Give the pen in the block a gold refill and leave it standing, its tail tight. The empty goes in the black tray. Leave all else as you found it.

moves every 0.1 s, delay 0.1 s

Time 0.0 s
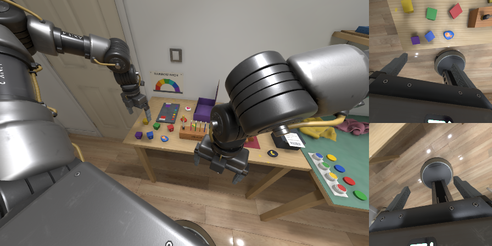C545 R523594293500600500588500453110e581505284 L443605369500600500588500453110e398508335

hold
B502500504
B506500516
B511500532
L498501501 B517501547
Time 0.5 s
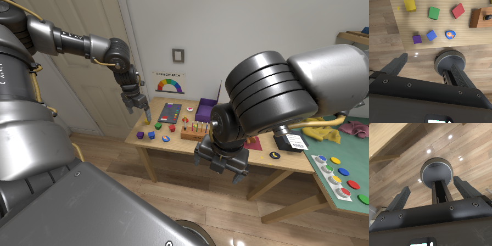C545 R523594293500600500588500453110e582505283 L443604369500600500588500453110e399508337

B521501559
L498501501 B524501566
R499500500 B526502570
B526502572
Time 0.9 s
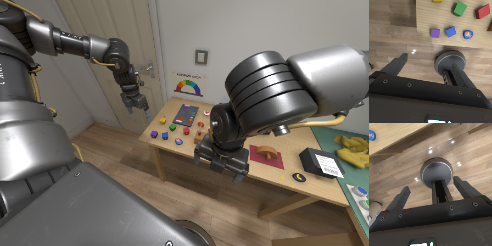C545 R523594293500600500588500453110e582505280 L442605369500600500588500453110e400508336

B524502567
B522501558
B518501547
B512501534
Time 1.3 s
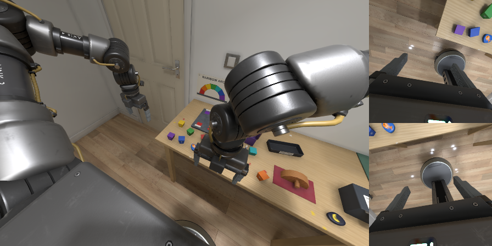C545 R523594293500600500588500453110e582505281 L443605369500600500588500453110e400508335

B506500519
L501498498
R501499498 L502499499
hold
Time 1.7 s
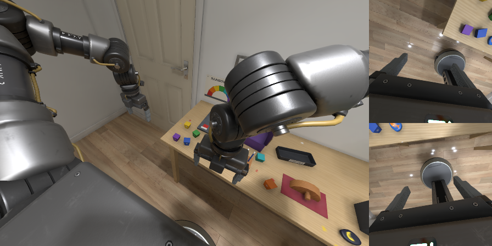C545 R523594293500600500588500453110e581505284 L443605369500600500588500453110e398508335

L501500500
hold
hold
hold
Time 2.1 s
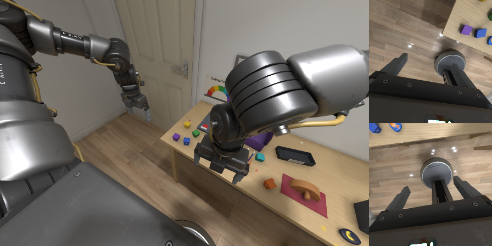C545 R523594293500600500588500453110e581505284 L443605369500600500588500453110e398508335

hold
hold
hold
hold
R500497500 L500497500
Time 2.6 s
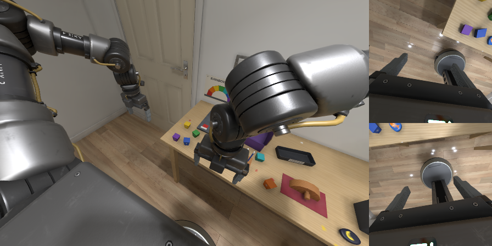C545 R523594293500600500588500453110e581505284 L443605369500600500588500453110e398508335

R500492500e500492500 L500492500e500492500
R500486500e500485501 L500485500e500485500
R500480499e500480501 L501480499e500480501
R500476499e500477499 L500477499e500478500
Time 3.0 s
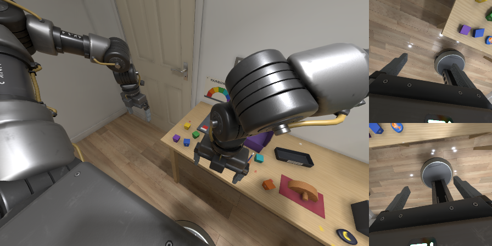C545 R523594293500600500588500453110e581506284 L443604369500600500588500453110e398509335

R500472500e501474497 L500472500e500475498
R500474500e501476498 L500474500e500476498
R501478499e500478499 L501477500e500478499
R501481500e500480501 L500481500e500480501
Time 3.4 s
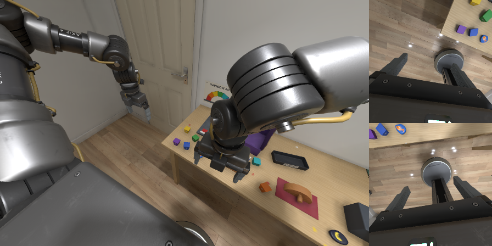C545 R523592293500600500588500453110e582505283 L443603369500600500588500453110e398508335

R500480500e500480501 L500480500e500479501
R500479500e500479501 L500479500e500478500
R500478500e500478500 L500477500e500478500
R500478499e500478500 L500477499e500478500
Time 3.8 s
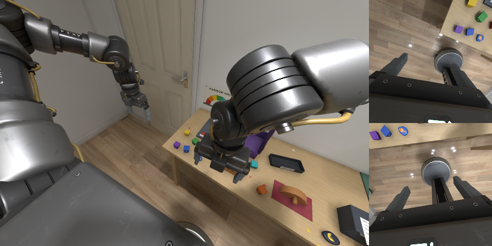C545 R523592293500600500588500453110e582505283 L443603369500600500588500453110e398508335

R500477499e500477500 L500477499e500478500
R500478500e500478500 L500478500e500478500
R500478500e500478500 L500479500e500479500
R500479500e500479500 L501479500e500479500
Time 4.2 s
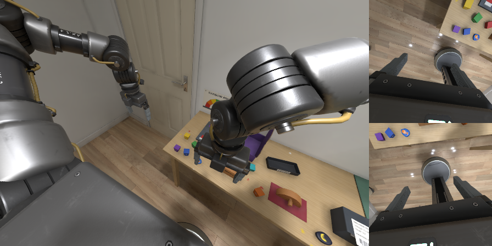C545 R523592293500600500588500453110e581505283 L443603369500600500588500453110e398508335

R500480500e500479500 L501479500e500479500
R501479500e500479500 L500478500e500479500
R501479500e500479500 L500479499e500479500
R500480499e500480501 L500480499e500479500
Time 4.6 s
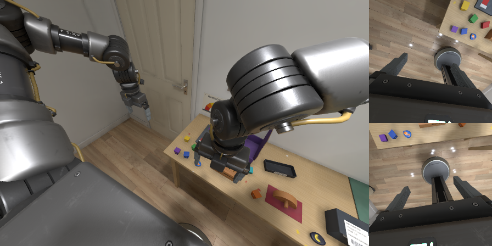C545 R523592293500600500588500453110e581505283 L443603369500600500588500453110e398508335

R500483499e499482502 L500483500e500480502
R500487500e499485503 L500488500e500485503
R500493501 L500493500
hold
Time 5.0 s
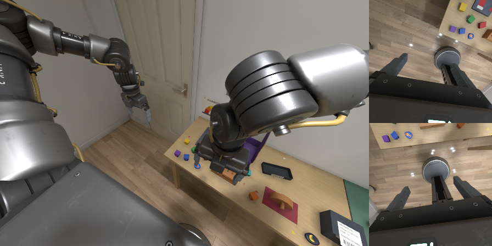C545 R523594293500600500588500453110e581505284 L443605369500600500588500453110e398509336

hold
hold
R500499499
hold
hold
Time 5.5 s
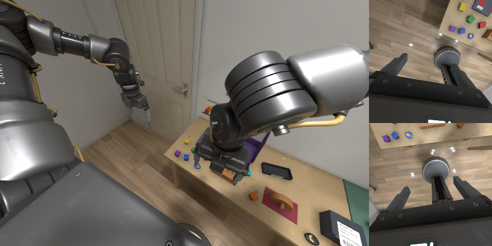C545 R523594293500600500588500453110e581505284 L443605369500600500588500453110e398508335

L499500500500501500500
L496499500500502500500
L493499500500504499500
L491499500501506499500
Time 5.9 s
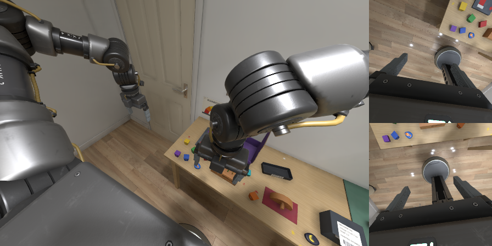C545 R523594293500600500588500453110e581505284 L442604369500600500587500452110e397508335

L488499500501507498500e489500492
L486500500501509498500
L484500500501511498500
L482501498501513498500e482505488
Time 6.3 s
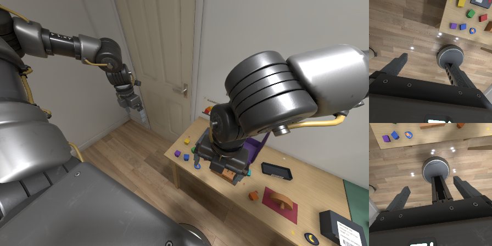C545 R523594293500600500588500453110e581505284 L436605369503600501580498440110e391510331

L482502497502514497500e482505487
L482504496502515497500e480507486
L482506495502517497500e479510486
L482508494502520496500e479513486
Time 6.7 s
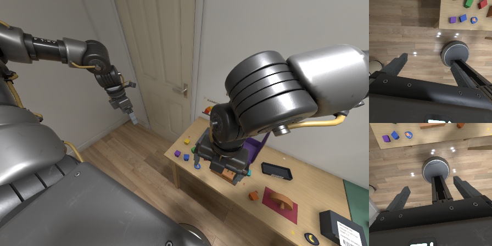C545 R523594293500600500588500453110e581505284 L429606368508600502567496426110e385512326

L484510493502521495500e477516485
L487513492503523494500e478519486
L490515491503525494500e479521487
L493517490504527494500
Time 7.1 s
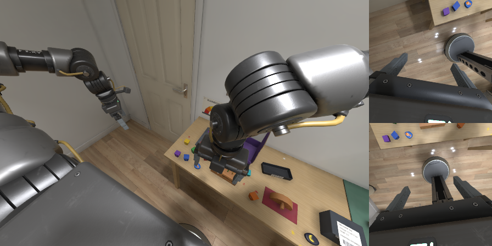C545 R523594293500600500588500453110e581505284 L423611365516599502539495408110e375519320

L498519489505528493500
L503521488506530492500e484530490
L508522488507532491500e486533492
L513523488508533491500e489534495
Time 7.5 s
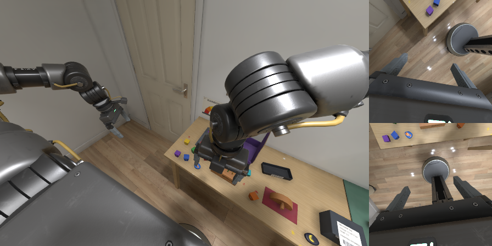C545 R523594293500600500588500453110e581505284 L422619361528596500498501400110e367530315

L519523489509535490500e491535498
L524523489511536490500e496537501
L529522489512537489500e500536504
L533520488513538489500e502534507
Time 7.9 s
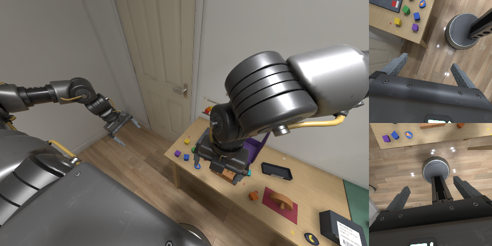C545 R523594293500600500588500453110e581505284 L431629356541591496450518415110e364545314

L536518488515539488500e505533509
L539516488516539488500e508531511
L542513489517539488500e512529514
L544511489519540487500e515527517
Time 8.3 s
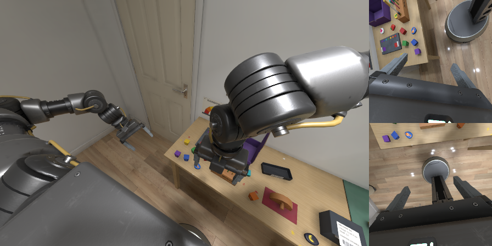C545 R523594293500600500588500453110e581505284 L446637351551585488420543459110e366559318

L544509488520540487500e518523519
L543506488520539488500e520520520
L541504488520537488500e522517521
L539502488520536488500e522514520
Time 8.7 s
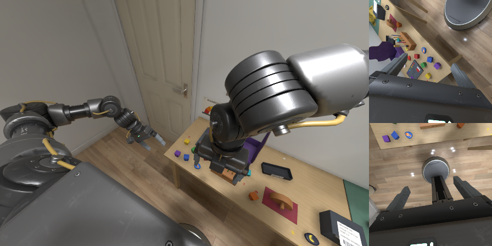C545 R523594293500600500588500453110e581505284 L465640346557579480424561522110e373569326

L537500489520536488500e524511521
L535499489519535489500e524506521
L532499489519533490500e524503520
L529498490519532490500e524502519
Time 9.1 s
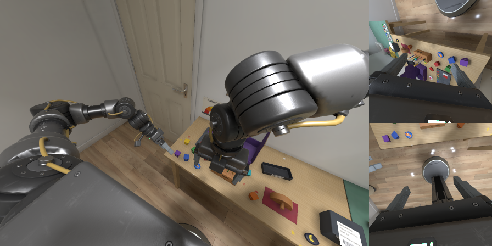C545 R523594293500600500588500453110e581505284 L481640341558576471464555575110e386574337

L525498490517530491500e523499518
L522497491516527492500e521497516
L519497492515525492500e520494515
L517498493514524493500e518494513
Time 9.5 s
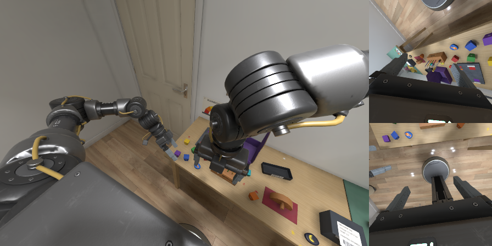C545 R523594293500600500588500453110e581505284 L490639338555577467500539592110e393574342

L514498494512521494500e517493512
L511498495511519495500e515494510
L509498496509516496500e513495508
L508498497508513496500e512496507
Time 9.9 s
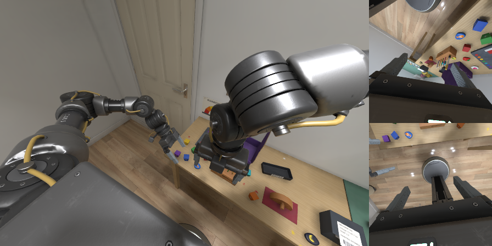C545 R523594293500600500588500453110e581505284 L496639335551579464534520592110e401571348

L506499498506510497500e508496505
L504499498504508498500e507498504
L502499499503505499500e504499502
hold
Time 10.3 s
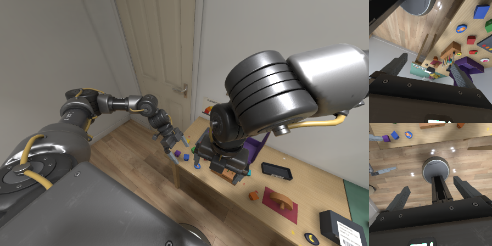C545 R523594293500600500588500453110e581505284 L498638335549579464545513589110e404569350

L500500499
L500500499500500500500
hold
hold
R501502501500506501460
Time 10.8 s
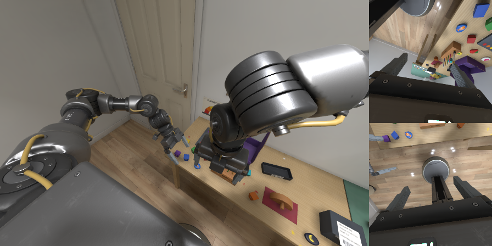C545 R523594293500600500588500453110e581505284 L498638334549580464545512588110e404569350

R501504502500513502460
R502508503500524504460
R503511505501533505460
R503513506501539506460
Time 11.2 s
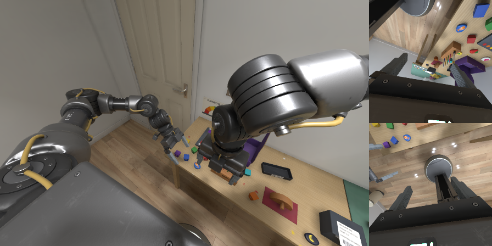C545 R524596294496600501574503433083e586509285 L498638334549580464545512588110e404569350

R503514507501542507460
R503514507501542507500
R503515507500543508500
R504516508499542510500
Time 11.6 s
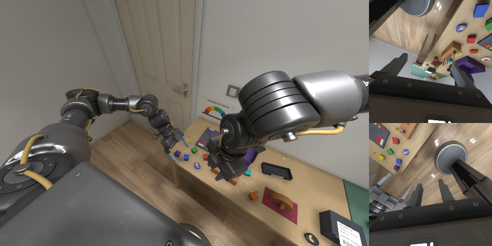C545 R525602297489599506530509405036e590515286 L498638334549580464545512588110e404569350

R504518509499542511500e520522500
R505519510499541512500
R505520510499542513500
R505520510498542513500
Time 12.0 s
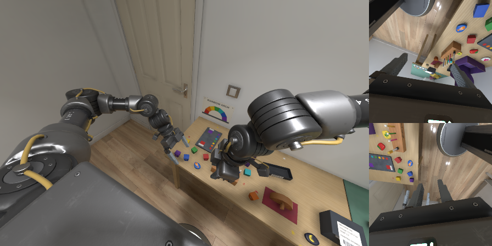C545 R526609301480597513469507405036e599525287 L498638334549580464545512588110e404569350

R505520511498541513500
R506520511499540514500
R506521511499541515500
R506521512498541516500e514529496
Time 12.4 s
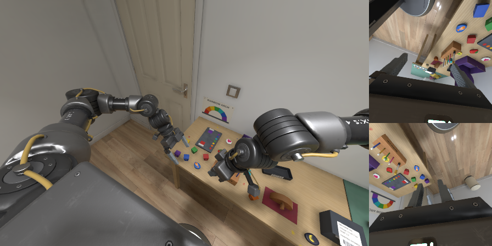C545 R528617305473593525421494439036e606537286 L498638334549580464545512588110e404569350

R506522512497540518500e514531495
R506521512498538519500
R507522512498537520500
R508523513498538521500
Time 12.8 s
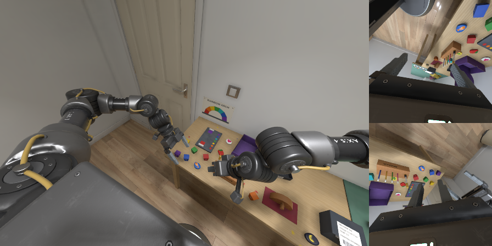C545 R531628311468585541406466498036e614556282 L498638334549580464545512588110e404570350

R508523513498538522500
R508522512499537521500
R508522512499537521500e506542484 L501500500500501500460
R508522513499537522500e506542482 L505501501501502501460
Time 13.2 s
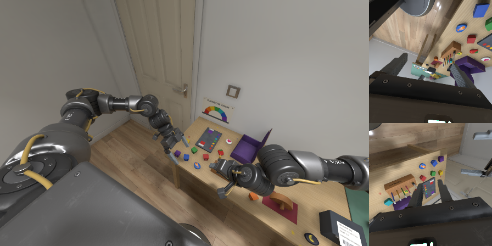C545 R534636316469578554428443541036e618570277 L498638334549580464545512588110e404570350

R508523513499536523500e507548475 L510502502503504503460
R509523513500534525500e509556462 L520503504505507506460
R509523513502533526500e507565450 L529505506508510509460
R511523513503533527500e498574440 L534505506509511510469
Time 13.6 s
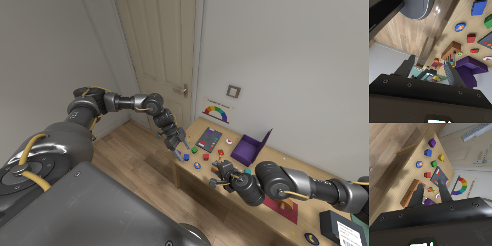C545 R538646321476570567480429567036e622590267 L502639335543583465550511586067e413569353

R512522512504532526500e483577437 L535505506510511510500
R512522512504533526500e471566447 L534506507510512510500
R512523513504534526500e465549466 L535506508511513509500
R511523514505533527500 L535506509512512509500e569482500
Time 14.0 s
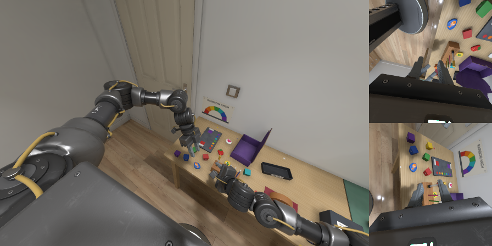C545 R541656326487561578539431560036e615619244 L516642338525592471563508578036e438566359

R511523514505533527500 L536506509512512508500e567477495
R511521514505533526500 L537506510512512508500e565479489
R509518512506531525500 L537507509512512507500e563483484
R507515511507529524500 L535513508511511505500e559488482
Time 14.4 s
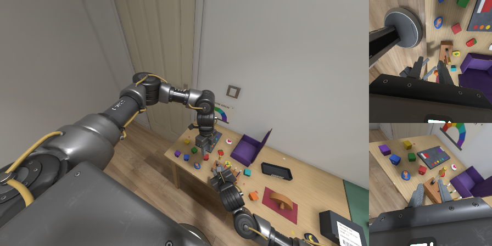C545 R546667331504555583584454527036e600632237 L531645342510598483575504566036e467558357

R506510511507526522500 L534517508509510504500e554496479
R504509511507524520500 L533523508507509503500
R504507510507522518500 L531525507506507502500
R503505508506517514500 L524521505504505501500
